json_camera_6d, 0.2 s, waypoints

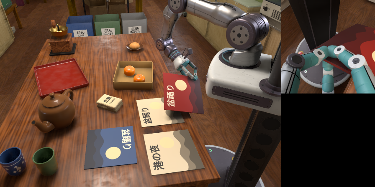R 248 -70 997, 58 77 -26, -80 59 -5, 0, tips 0 -4 122, 3 2 123, -8 5 121. Camera 636, -1 -80 -60
{"arm": {"position": [0.248, -0.070, 0.997], "rotation": [-0.120, -0.238, -0.964, -0.803, 0.594, -0.046], "gripper": 0.000, "thumb": [0.000, -0.004, 0.122], "index": [0.003, 0.002, 0.123], "middle": [-0.008, 0.005, 0.121]}}

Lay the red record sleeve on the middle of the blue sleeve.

{"arm": {"position": [0.248, -0.071, 0.996], "rotation": [-0.122, -0.240, -0.963, -0.802, 0.595, -0.047], "gripper": 0.039, "thumb": [0.000, 0.020, 0.102], "index": [-0.029, -0.017, 0.086], "middle": [0.021, -0.012, 0.093]}}
